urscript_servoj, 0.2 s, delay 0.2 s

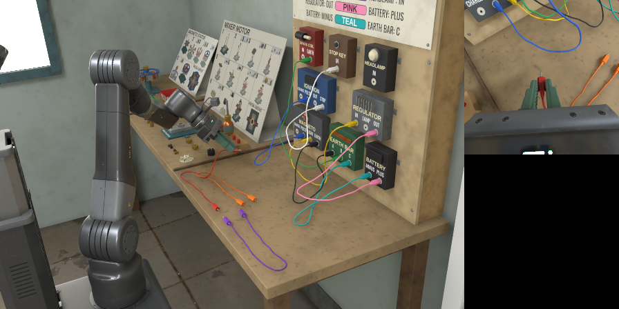R joints -50 29 93 -51 65 110, 524 246 892, 58 -41 -71, -57 -82 1, 13. Torso joints 261. Base. Camera -46 -1096 1541, 36 83 -42, 91 -42 -6
servoj([-0.8734, 0.5088, 1.6211, -0.8938, 1.1282, 1.9282])
rq_move(224)
set_torso([0.261])
set_base([0.000, 0.000, 0.0000])

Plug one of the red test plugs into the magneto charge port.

servoj([-0.7409, 0.5913, 1.4644, -0.9222, 0.7951, 1.5052])
rq_move(255)
